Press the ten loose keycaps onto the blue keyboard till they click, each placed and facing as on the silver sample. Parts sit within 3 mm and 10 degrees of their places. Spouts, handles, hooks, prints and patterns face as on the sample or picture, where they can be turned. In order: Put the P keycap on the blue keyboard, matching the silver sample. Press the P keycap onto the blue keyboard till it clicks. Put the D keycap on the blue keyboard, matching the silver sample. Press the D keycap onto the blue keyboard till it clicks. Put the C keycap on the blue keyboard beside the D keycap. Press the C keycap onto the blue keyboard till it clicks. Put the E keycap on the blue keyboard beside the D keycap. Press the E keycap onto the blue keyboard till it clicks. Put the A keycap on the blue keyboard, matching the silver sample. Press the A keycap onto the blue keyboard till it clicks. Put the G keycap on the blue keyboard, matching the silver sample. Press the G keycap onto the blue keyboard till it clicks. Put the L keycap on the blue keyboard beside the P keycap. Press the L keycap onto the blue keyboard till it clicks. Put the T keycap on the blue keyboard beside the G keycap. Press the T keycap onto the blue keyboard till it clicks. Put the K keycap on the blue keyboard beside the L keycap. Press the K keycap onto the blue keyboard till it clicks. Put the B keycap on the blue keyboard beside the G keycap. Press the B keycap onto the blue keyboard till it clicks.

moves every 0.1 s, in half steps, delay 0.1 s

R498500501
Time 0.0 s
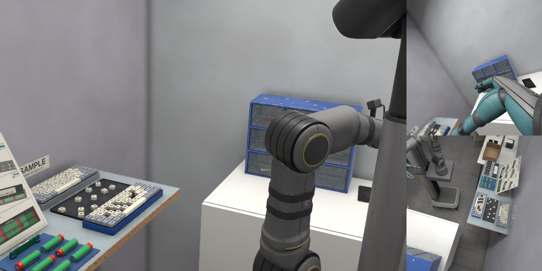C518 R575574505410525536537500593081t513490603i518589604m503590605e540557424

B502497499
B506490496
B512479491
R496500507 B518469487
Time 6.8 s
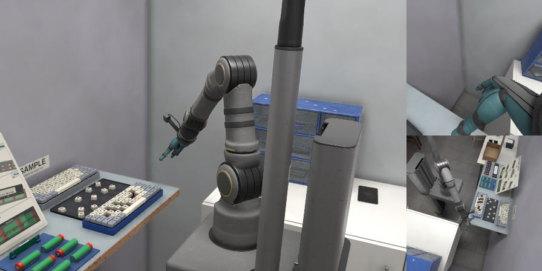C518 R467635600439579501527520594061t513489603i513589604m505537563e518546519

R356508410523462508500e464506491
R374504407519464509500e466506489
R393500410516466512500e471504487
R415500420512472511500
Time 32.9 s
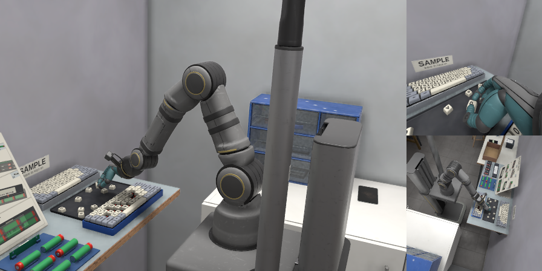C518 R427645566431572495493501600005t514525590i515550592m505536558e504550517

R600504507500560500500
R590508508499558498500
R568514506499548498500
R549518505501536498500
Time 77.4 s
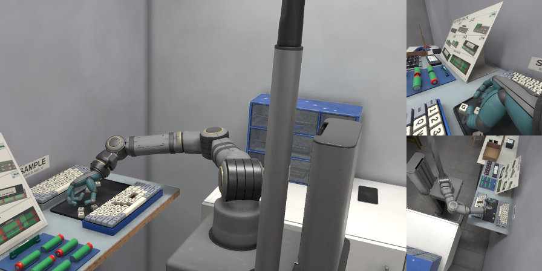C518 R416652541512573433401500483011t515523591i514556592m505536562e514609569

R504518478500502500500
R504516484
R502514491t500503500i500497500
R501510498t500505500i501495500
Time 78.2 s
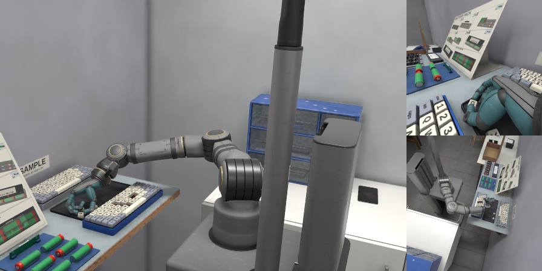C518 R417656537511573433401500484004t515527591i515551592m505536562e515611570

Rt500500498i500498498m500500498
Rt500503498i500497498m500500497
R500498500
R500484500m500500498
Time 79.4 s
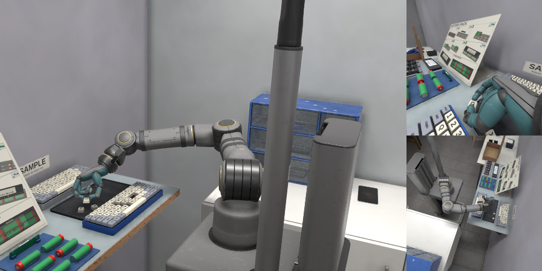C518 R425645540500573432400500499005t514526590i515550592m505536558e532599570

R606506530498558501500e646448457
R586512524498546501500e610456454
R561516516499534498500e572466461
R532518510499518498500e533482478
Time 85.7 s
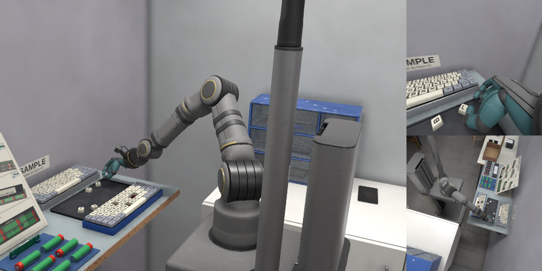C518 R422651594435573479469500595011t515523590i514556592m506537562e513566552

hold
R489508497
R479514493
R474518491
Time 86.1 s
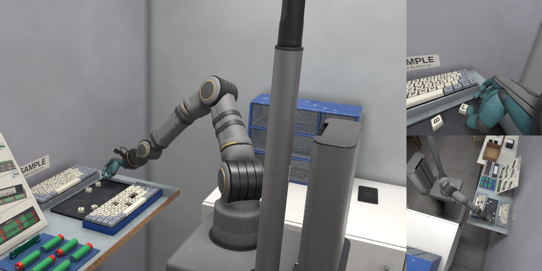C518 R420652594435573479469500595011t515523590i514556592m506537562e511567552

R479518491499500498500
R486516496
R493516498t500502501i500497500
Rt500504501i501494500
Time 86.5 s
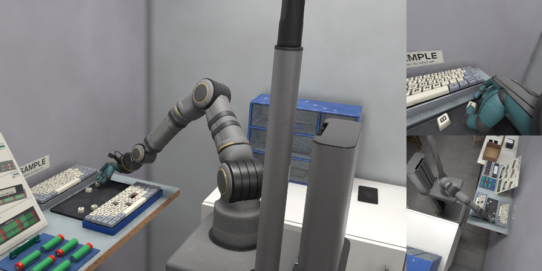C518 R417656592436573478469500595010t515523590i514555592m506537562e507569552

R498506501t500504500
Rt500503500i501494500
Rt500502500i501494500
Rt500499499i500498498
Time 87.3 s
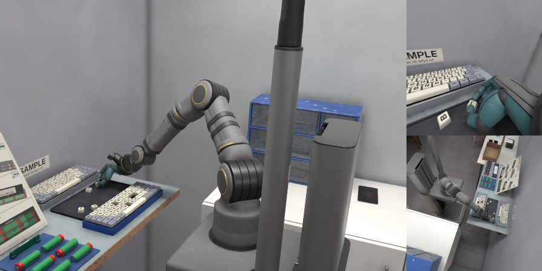C518 R417656592436573479469500595006t515525590i515550592m506537559e507569552

R501468498500498500500
R508448492500492500500
R522442481499482498500
R541456468499468498500
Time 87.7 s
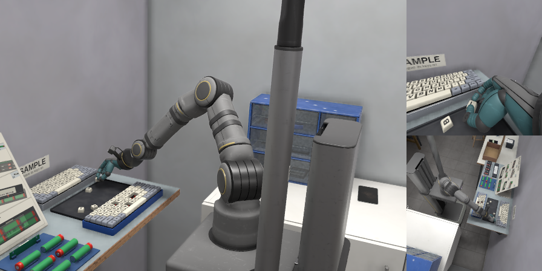C518 R418650591436574477466500594005t515525591i515549593m506537558e509567551

R558476455499454498500
R573488442498446501500
R581490435499444502500
R586492430501444504500
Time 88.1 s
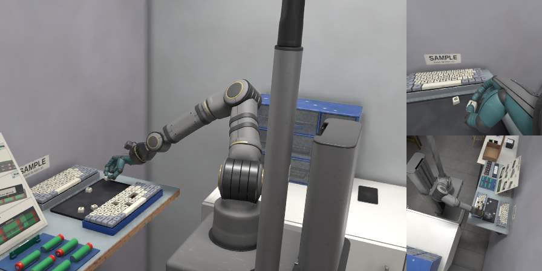C518 R431646580448574457438502578005t515525591i515549593m506537558e538574559

R586496430501444502500e637612513
R581500433501444502500e611616504
R570504441498446501500
R553510452498454501500
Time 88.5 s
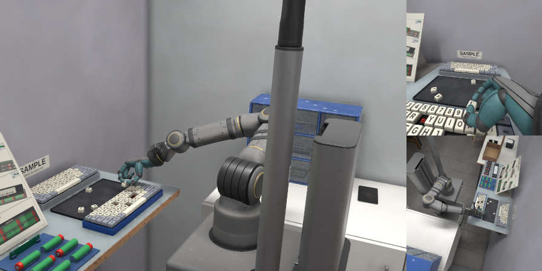C518 R447646567465574443415500553005t515525591i515549593m506537558e559593560

R536514465498466501500
R519516480498480501500
R508514492
hold
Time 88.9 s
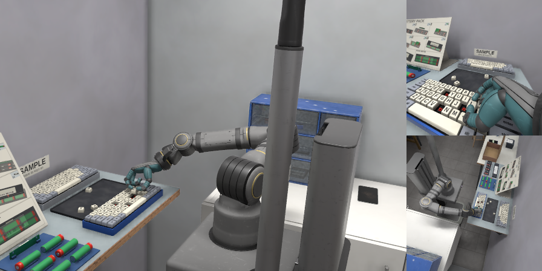C518 R452648562474574438408500539005t515525591i515549593m506537558e562600560

R498504501
Rt500503499i501496498m500500499
hold
hold
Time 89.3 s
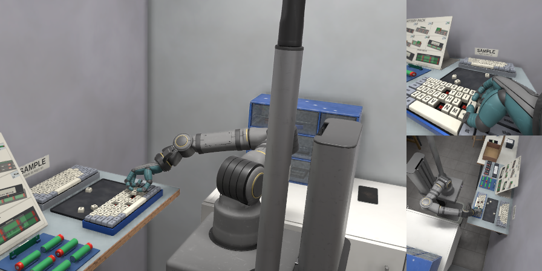C518 R452649562474574438408501539005t515525591i515549593m506537557e562600560

hold
R498502501500494500500
R498506501500488500500
R496508501
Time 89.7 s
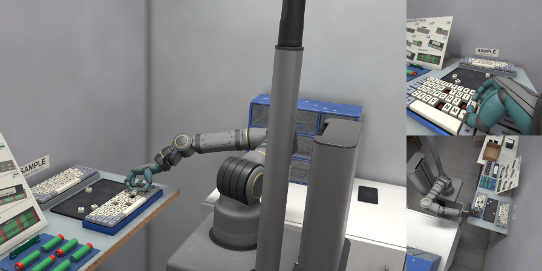C518 R452649562476574437407501536005t515525591i515549593m506537557e561602561

R499508502
R498506501
R500506500t500502499i500497498
Rt500501500i500499500
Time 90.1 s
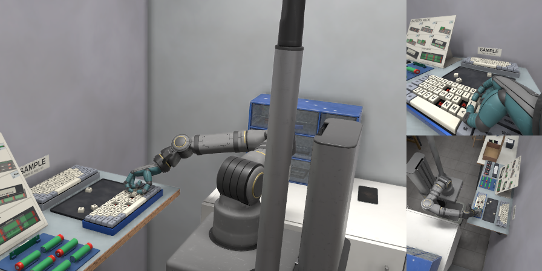C518 R452651563477574436406500534005t515525591i515549593m506537557e561603561

Rt500499500i500501500
R498500501i500502500
Rt500497500i500503500
Rt500498500
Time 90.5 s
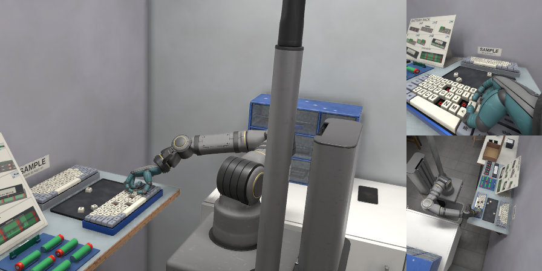C518 R452651563477574436406500534007t515524591i515551592m506537557e561603561

R500500500502500499500
R499498498503500497500
R498496499507500496500t500503499i500496499m499500505
R497492497514498492500t500505499i500494499
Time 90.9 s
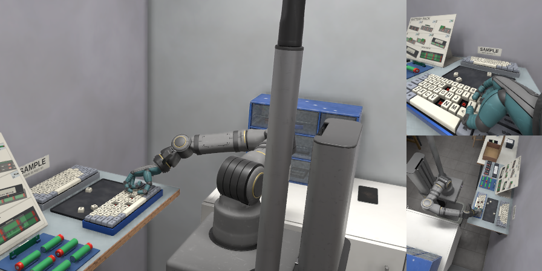C518 R452651563478575438406501534008t515523591i515551592m505537558e560601561

R497492497522498490500t500505500
R497492497523500487500t500504500i501495500
R498496499521500488500i501495500m500500501
R498498499516500491500t500503500
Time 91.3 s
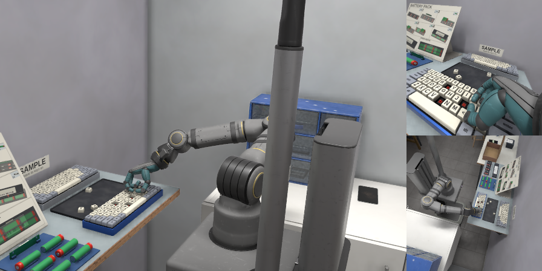C518 R452650562484584449406503534000t515529591i516545592m505536562e558591560

R498502499t500504500
R498504499t500504500
R498506501t500505500
R498508501t500505500
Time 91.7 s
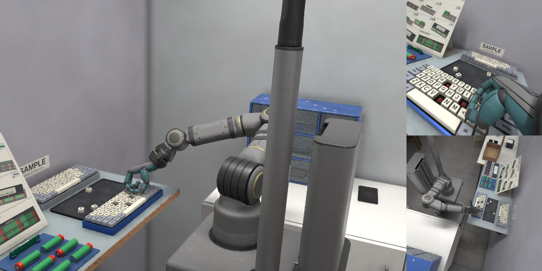C518 R452650562486587452406504534000t515532591i516543592m505536562e557588560

R501510502t500500499i500499499
R501512502t500502498i500497498m500500498
R500514500m500500497
hold
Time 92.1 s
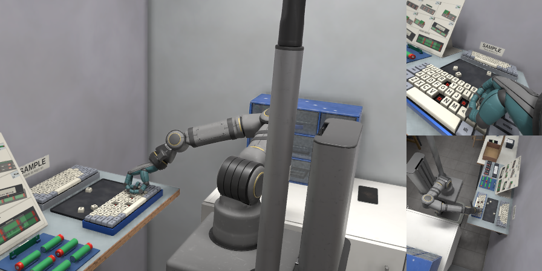C518 R452651562486587452406503534000t515534590i516543591m505536561e556589560

R500510500m500500497
Rt500502500
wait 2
R500500500
R500492500
R500482500t500499500i500501500m500500501e505498496
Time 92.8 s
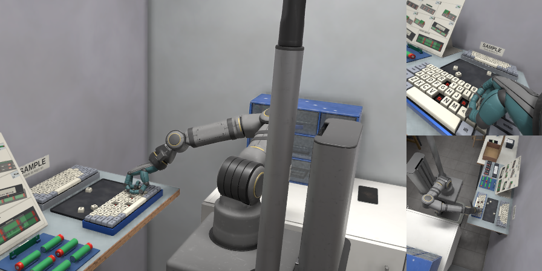C518 R452651562486587452406503534000t515533590i516543591m505537558e556589560

R498476499500502500500t500494500i499508500m500500502e505496496
R493480496498510501500t499490500i498513500m500501503e500484494
R483486492496520501500m500500502
R470490483495536504500m500500502
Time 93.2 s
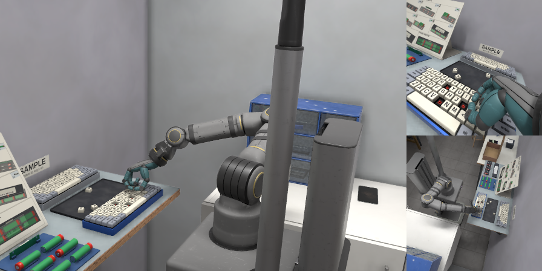C518 R451648562484586452407504537006t514526590i515552591m505537560e557586559

R458490477493550506500
R447494467492558508500m500500501
R440500463490560509500m500500501
R438502464490558509500
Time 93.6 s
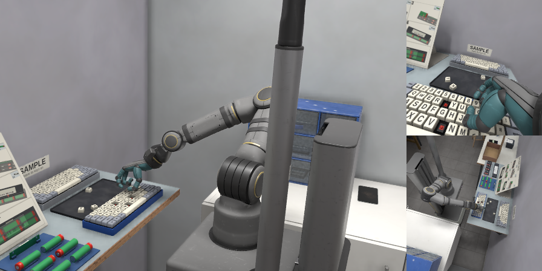C518 R443646557467583456423503564010t514523590i514556591m505537562e540562548

R439496469494558510500e345408369
R440490473497558513500e379448387
R440490471499558513500e405476413
R442500471499558513500
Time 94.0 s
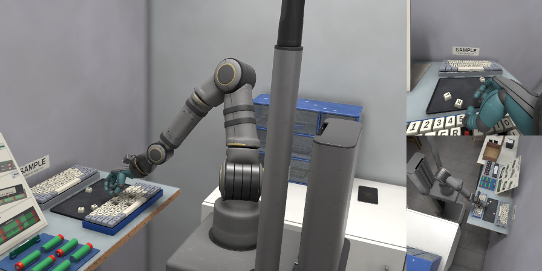C518 R431646552447578468451502587011t514523590i514556591m505537562e516550528

R448514469499560511500
R459530472500554508500
R471538477499542504500
R482534486501526502500
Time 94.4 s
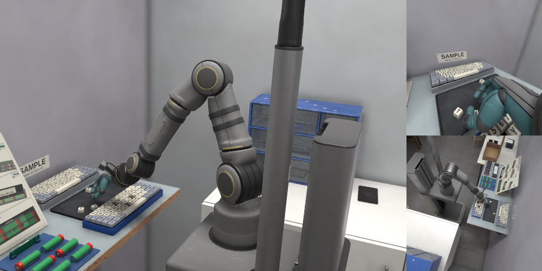C518 R421648547434574489484500599011t514523590i514556591m505537562e502553525

hold
hold
hold
R498502501
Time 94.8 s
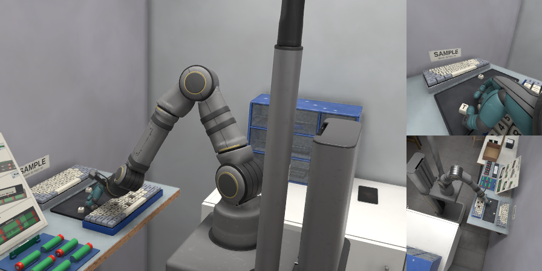C518 R419651546432574495492500600011t514523590i514556591m505537562e499554526

R491508498
R483512499499500502500
R479516498
R479518500
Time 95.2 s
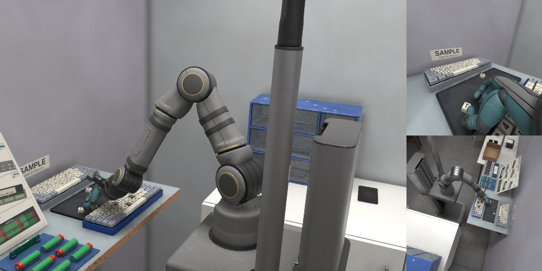C518 R417653546432573495492500600011t514523590i514556591m505537562e497557528

R485516500
R492512502t501502500i501497500
R498508501t501505500i501495500
R500506500
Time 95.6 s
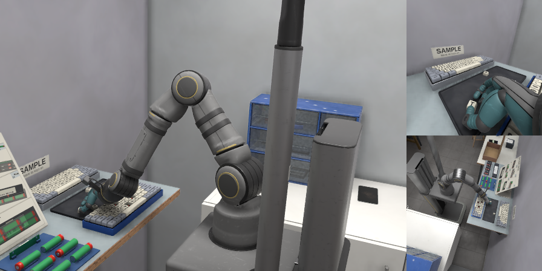C518 R415656546432573495492500600008t514525590i515553592m505537562e494559530

Ri500495500
Ri500495500
Rt500498499i500498499
Rt500500499m500500498
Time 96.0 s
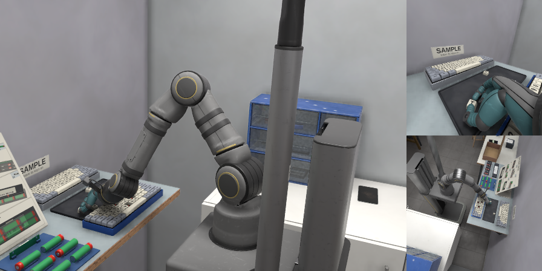C518 R415656546432573495492500600005t515526591i515550592m505537562e494559530

Rt500502499i501497499m500500497
R501498502i500498499
R501484502m500500497
R502468501500498500500
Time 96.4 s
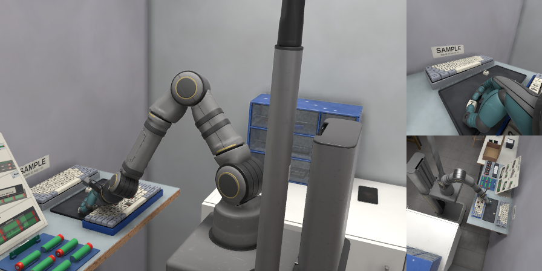C518 R415656546432573494492500600005t515526591i515550592m505537559e494559529

R511448501501488502500t500503499
R523440502499476502500
R539452506499460502500
R552472508500446500500e582474510
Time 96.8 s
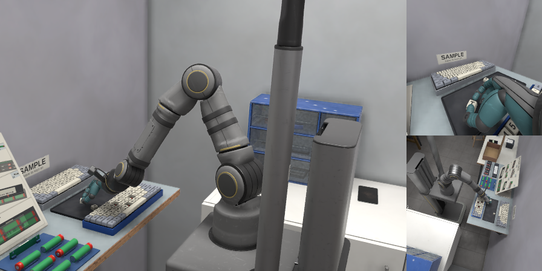C518 R418646546432572485479500598005t515526591i515550591m505537558e504552525

R563492509499440498500e583490537
R567498508499438498500
R562502505499438498500
R551502502498442499500
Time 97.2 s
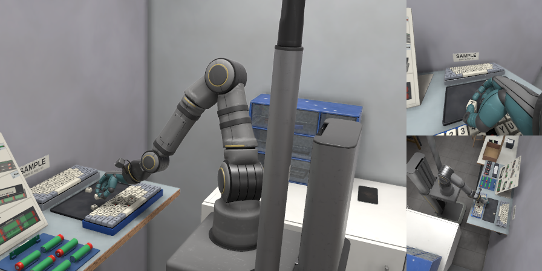C518 R431645546444573461444501583005t515526591i515550591m505537558e520551533

R542502503498446501500
R531498506499452502500
R519496509501460504500e654682633
R510494514501466504500e627704603
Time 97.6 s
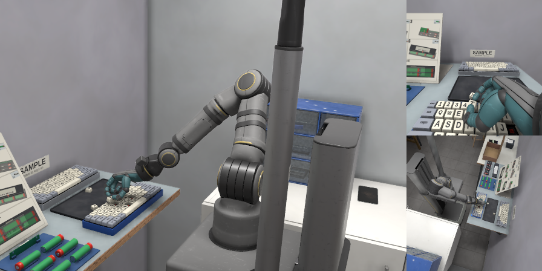C518 R438646545459573445421502561005t515526591i515550591m505537558e544570555

R507498510501466502500e581682564
R507504502500466500500e541644536
R506512498500466500500
R503516497498474501500
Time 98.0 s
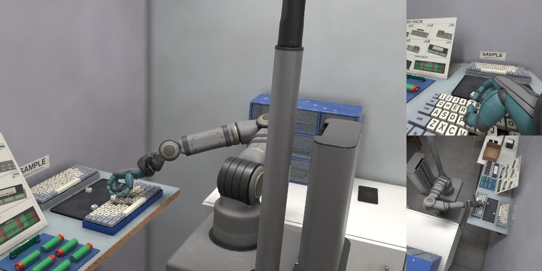C518 R440646547470573438410501544005t515526591i515550591m505537558e555599564

R499516498
R498512501500494500500
hold
R500502500
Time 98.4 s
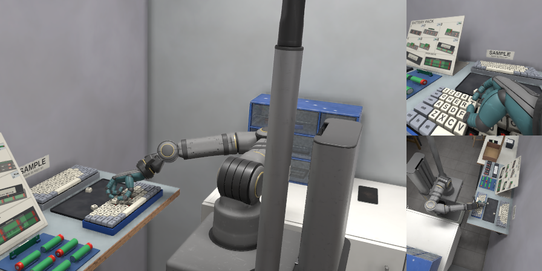C518 R440649546475572436407500537005t515526591i515550591m505537558e554605565

hold
hold
hold
R499502502500494500500
R499506502500490500500
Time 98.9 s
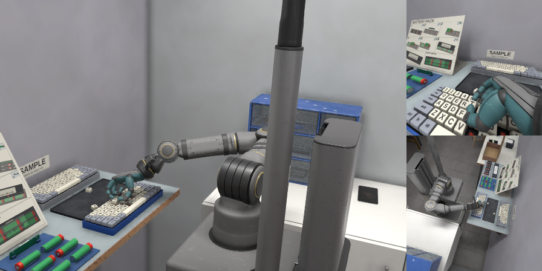C518 R440649546475573436407500537005t515526591i515550591m505537558e554605565

R498508501498490501500
R498508499
R498508501
Rt500502499
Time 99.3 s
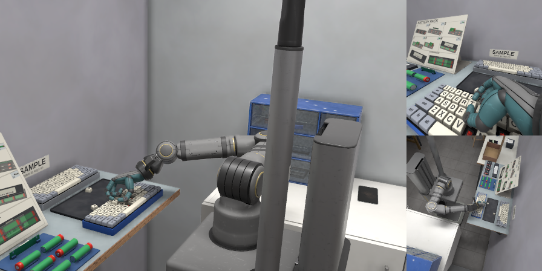C518 R440650546478572434405500532005t515526591i515550591m505537558e553609565

Rt500501500i500499500
Rt500499500i500501500
Rt500498500i500502500
hold
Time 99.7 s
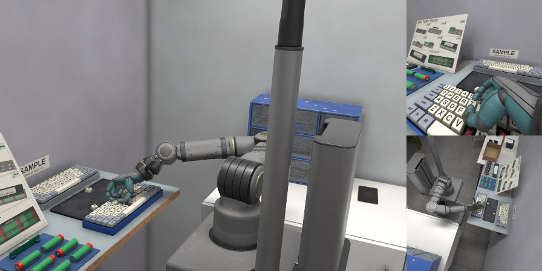C518 R440651546478572434405500532006t515525591i515551592m505537558e553609565

Rt500499500i500503500m500500502
Rm500500503
R499498498503500497500m500500504
R499494498509500495500t500503500i500497500m500500503
R497492497516500491500t500505500i500495500
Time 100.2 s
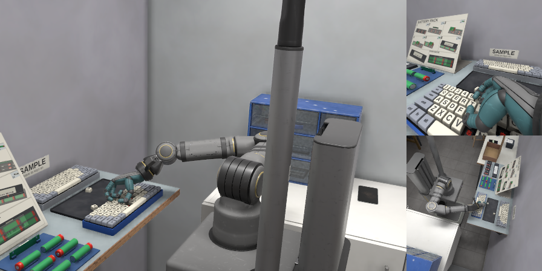C518 R440651546478573435405501532008t515524591i515554592m505536561e553607566

R497492497524500489500i500495500
R495494497525500487500i501495500
R497496497524498489500i501495500
R498498499516500491500t500502500i501495500
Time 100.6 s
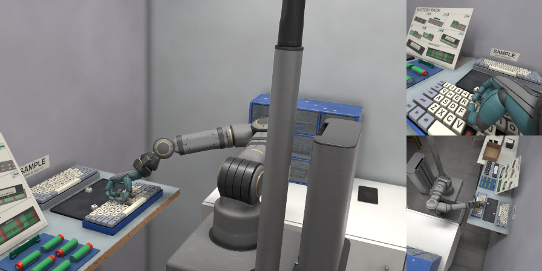C518 R440650546483581445405503532001t515529591i515549592m505536562e550597565

R498502499509500495500t500503500i500495500
R498504501t500504500
R500508500502500499500t500504500
R501508502t500504500
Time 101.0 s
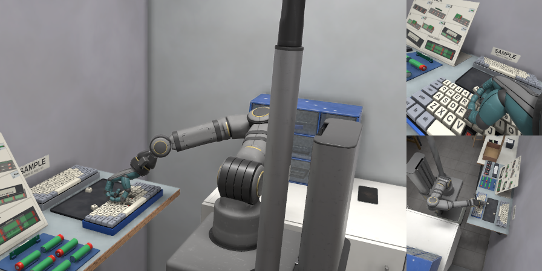C518 R440650546487586451406504533000t515532591i516543592m505536562e547591565

R500510500i500499499
R498510501t500502499i501497498m500500499
R498514501m500500498
Rt500501499m500500497
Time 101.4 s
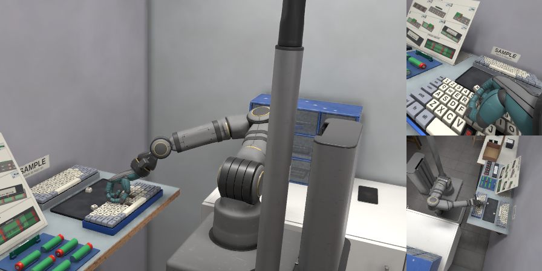C518 R440651546486586452406503533000t515534590i516543591m505536562e547591565

hold
Rm500500498
Rm500500498
hold
R499508498
R499500498
R499490498
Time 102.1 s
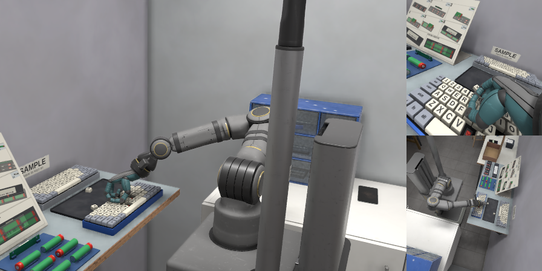C518 R440651546486586452406503533000t516533590i517542591m505536558e547590565

R499482498t499499500i499502500m500500501
R498476501500498500500t499494501i498508500m500500503
R493480504498490501500t499491501i498513500m500500502
R485486506496478501500t500491501m500500502
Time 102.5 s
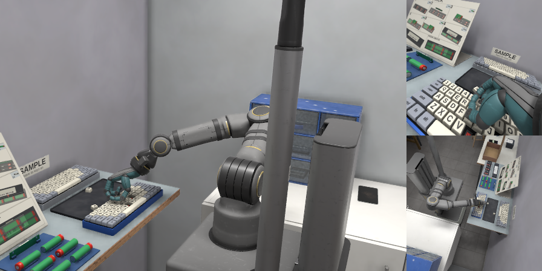C518 R440648546487586451405504532000t515530591i516547591m505536559e547591565

R474488510494458502500t500495500m500500502
R464488512492442502500
R456492514490434503500i500501500m500500502e404588527
R451496516488432501500e382572517
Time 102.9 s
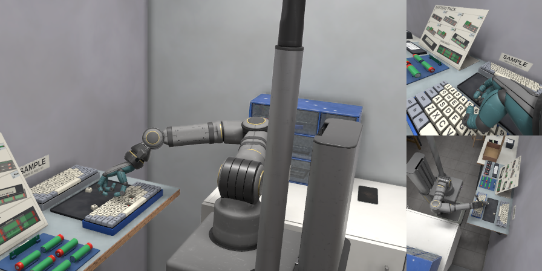C518 R435646548500584446400503505010t514523591i514555591m505536561e537605570

R449500517490430501500e366552503
R447502517490430501500e349530487
R451512516491430498500e339516467
R456520514491434496500e337508444
